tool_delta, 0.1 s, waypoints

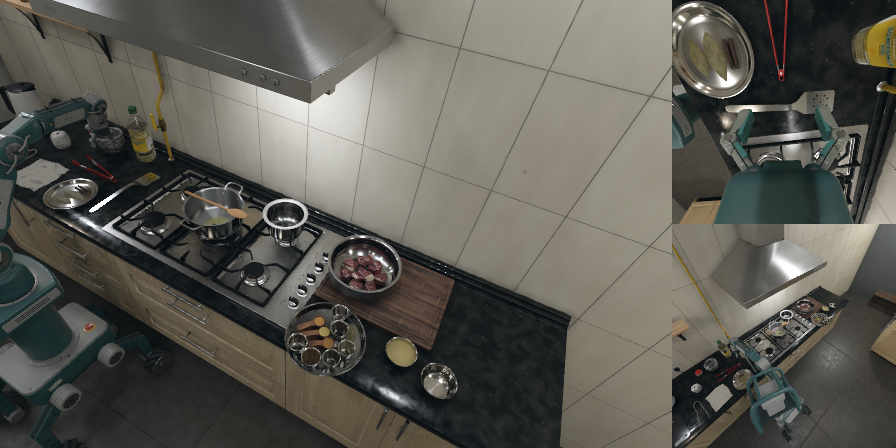R -916 943 1390, -21 97 14, 55 0 84, 66. Base. Camera 2038, 6 69 72, 100 -9 0

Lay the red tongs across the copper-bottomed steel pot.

R545496554500500500500 B500499500
